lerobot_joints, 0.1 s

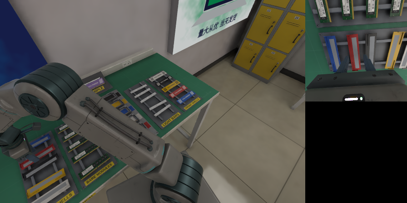R joints -41 46 15 83 -13 52 134, 438 459 44, -1 1 -100, -97 -26 1, 44. Torso joints 521. Base. Camera -7 116 674, 59 -29 -76, -44 -90 0
{"j1.pos": -40.7, "j2.pos": 46.2, "j3.pos": 15.0, "j4.pos": 83.3, "j5.pos": -12.9, "j6.pos": 52.0, "j7.pos": 134.0, "grip.pos": 40, "t1.pos": 520.6, "forward.pos": 0.0, "left.pos": 0.0, "turn_left.pos": 0.0}

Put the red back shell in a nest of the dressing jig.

{"j1.pos": -40.5, "j2.pos": 46.7, "j3.pos": 15.0, "j4.pos": 83.1, "j5.pos": -12.9, "j6.pos": 51.8, "j7.pos": 133.7, "grip.pos": 40, "t1.pos": 520.6, "forward.pos": 0.0, "left.pos": 0.0, "turn_left.pos": 0.0}
